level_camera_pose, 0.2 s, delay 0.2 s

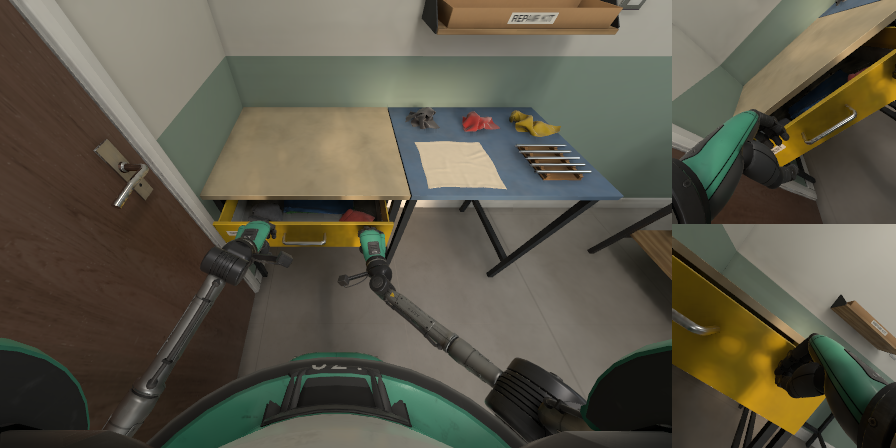R 89 648 421, -6 74 67, -6 -67 74, 0, tips 15 42 124, 21 52 126, 5 48 124, -13 51 122, -28 53 110. L -185 541 326, 1 97 22, 0 22 -97, 40, tips 15 -20 124, 22 -74 125, 4 -74 126, -13 -75 122, -27 -76 109. Base. Head 0 50. Camera 1354, 0 80 59, 100 0 0
R522662355494574567494433574000t500500500i500500500m500500500r500500500l500500500 L454635332501597522500522403040t500500500i500500500m500500500r500500500l500500500 B500500500 E500500

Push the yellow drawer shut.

R522662364494573569495431572000t501503499i500497499 L454635332501597522500522403039
